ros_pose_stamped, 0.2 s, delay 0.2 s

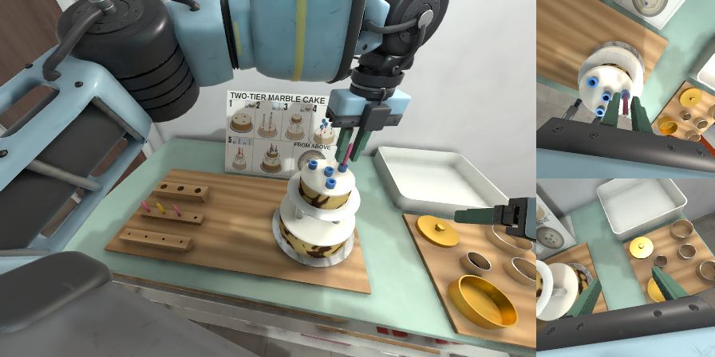R 477 -266 226, 60 0 -80, -1 -100 -1, 88. L 544 -22 260, 0 0 -100, 39 -92 0, 20. Base. Head 20 43. Camera 206 28 474, 69 25 -68, 34 -94 0
right_pose: {position: {x: 0.4769, y: -0.2656, z: 0.2261}, orientation: {x: -0.948, y: 0.007, z: -0.318, w: 0.003}}
right_gripper: {position: 0.0880}
left_pose: {position: {x: 0.5437, y: -0.0218, z: 0.2598}, orientation: {x: -0.980, y: -0.200, z: -0.002, w: 0.000}}
left_gripper: {position: 0.0195}
base: {forward: 0.0000, left: 0.0000, turn_left: 0.000}
head: {pan: 0.346, tilt: 0.750}

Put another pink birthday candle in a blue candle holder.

right_pose: {position: {x: 0.4768, y: -0.2658, z: 0.2263}, orientation: {x: -0.948, y: 0.007, z: -0.318, w: 0.003}}
left_pose: {position: {x: 0.5437, y: -0.0218, z: 0.2693}, orientation: {x: -0.980, y: -0.200, z: -0.002, w: 0.000}}
left_gripper: {position: 0.0233}
base: {forward: -0.0001, left: 0.0001, turn_left: 0.000}
head: {pan: 0.345, tilt: 0.750}
